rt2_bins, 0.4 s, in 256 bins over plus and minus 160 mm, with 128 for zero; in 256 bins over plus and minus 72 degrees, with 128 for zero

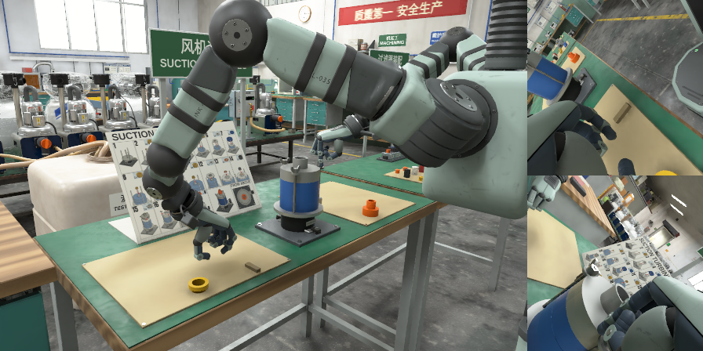R 460 -30 184, 21 21 -95, 65 70 30, 0, tips 18 37 67, 15 35 103, 5 37 62, -8 34 56. L 413 352 57, 0 0 -100, 4 100 0, 15, tips 14 -20 90, 14 -59 92, 6 -37 63, -8 -34 55. Base. Camera -164 769 416, 70 -67 -26, -69 -73 1

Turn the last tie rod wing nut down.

0 141 124 128 128 128 128 255 128 128 128 127 130 128 128 128 128 128 128 128 128 128 128 128 128 128 205 128 128 128 128 128 128 128 128 128 128 128 128 128 128 128
